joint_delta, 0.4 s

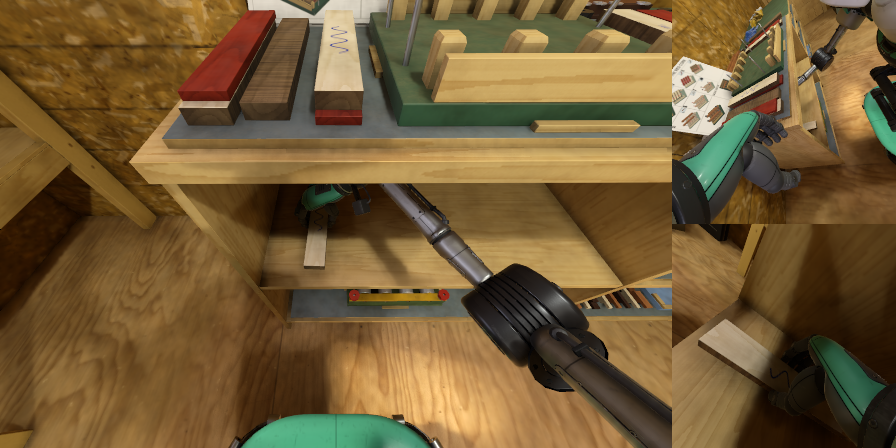R joints 74 5 -41 61 65 -76 -61, 639 48 46, -1 4 -100, -1 100 4, 41, tips 16 17 124, 21 74 125, 3 74 125, -13 74 122, -28 70 109. L joints 100 67 -16 104 119 -113 -19, 449 303 485, 0 0 -100, -35 94 0, 56, tips 15 -12 124, 21 -83 125, 4 -82 125, -12 -83 122, -27 -85 109. Torso joints 24. Base. Head 0 26. Camera 295 0 521, 58 0 -81, 0 -100 0

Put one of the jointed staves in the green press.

R363658506810503461609486t502543484i500476493m501487496r501494499l500500500 L502500500500500499501499t500501500i500500500m500500500r500500500l500500500 B500500500
